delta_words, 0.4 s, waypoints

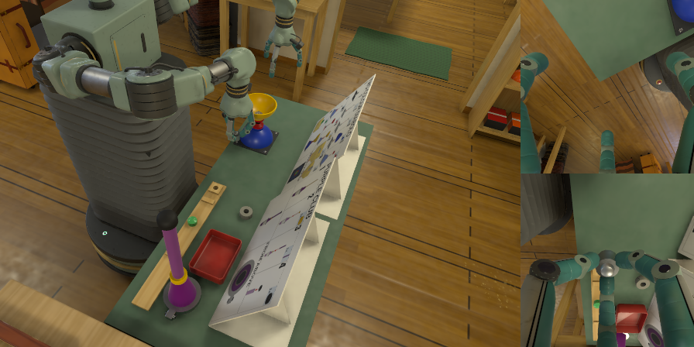R -25 753 851, 0 100 -1, 65 0 -76, 20, tips 0 -18 146, 16 9 146, -15 8 147. L 118 725 1214, 0 100 0, -38 0 -92, 133, tips 0 75 147, 64 -37 147, -65 -37 146. Base. Camera 915, 5 74 67, 100 -7 0

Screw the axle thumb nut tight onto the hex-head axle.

R right 71 up 33 away 153 ccw 30 close 15t500508497i490493495m511495495 Lt500500500i500500500m500500501 B500500500
